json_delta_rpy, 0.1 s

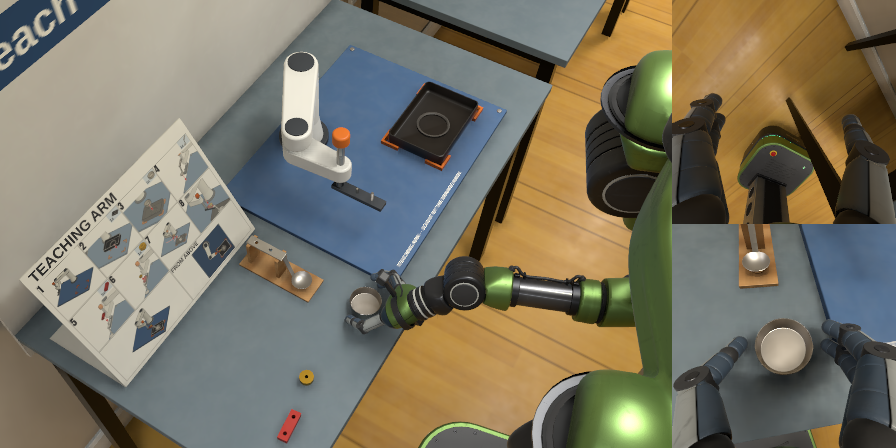R 419 -185 807, 69 -27 -67, -27 -96 11, 82, tips 0 -50 146, 12 49 147, -12 49 147. L 550 404 728, 14 -3 -99, 51 -85 10, 126, tips 0 75 145, 12 -74 147, -12 -74 147. Base. Camera 248 507 2092, 18 -54 -82, -94 -33 1

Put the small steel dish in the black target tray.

{"right": {"grip": 0.50, "thumb": {"thumb_x": 0.0, "thumb_y": 7.0, "thumb_z": 0.0}, "index": {"index_x": 0.0, "index_y": -8.0, "index_z": 0.0}, "middle": {"middle_x": 0.0, "middle_y": -8.0, "middle_z": 0.0}}}
